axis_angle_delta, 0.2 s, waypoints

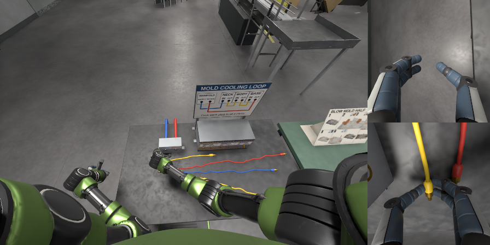R 424 154 29, -3 9 -100, -100 -9 2, 11, tips 0 -14 144, 12 14 146, -12 13 146. L 359 501 140, 47 47 -75, -11 -81 -57, 30, tips 0 24 145, 12 -23 147, -12 -23 147. Base. Camera 105 -1 977, 57 -3 -82, -6 -100 0

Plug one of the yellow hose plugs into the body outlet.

right position: -1.4 -3.9 2.4; rotation: 0.64 -0.56 -0.53 6.6; gripper: 0.0; thumb: 0.0 2.9 -1.6; index: 0.0 -2.5 -1.2; middle: 0.0 -2.5 -1.2
left position: 0.0 0.0 0.0; rotation: -0.28 -0.95 0.11 0.5; gripper: 2.9; thumb: 0.0 0.0 0.0; index: 0.0 0.0 0.0; middle: 0.0 0.0 0.0
base: 0.1 0.1 0.0
